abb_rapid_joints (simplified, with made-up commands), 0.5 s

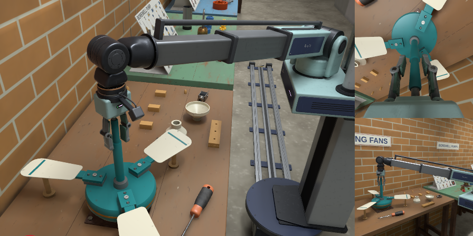R joints -47 100 244 244 0 -100 84, 682 687 1109, 0 0 -100, 59 80 0, 37. Torso joints 683. Base. Camera 449 1321 1601, 11 -83 -54, -99 -14 2
MoveAbsJ [-47.4,99.9,243.9,243.9,-0.1,-100.0,83.9], v10, fine, tool0;
g_MoveTo 36.6;
Set_torso [683.0];
Set_base [0.0,0.0,0.0];

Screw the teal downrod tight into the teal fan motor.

MoveAbsJ [-47.4,99.9,243.6,243.6,-0.1,-99.9,15.0], v10, fine, tool0;
Set_base [0.0,-0.2,0.0];
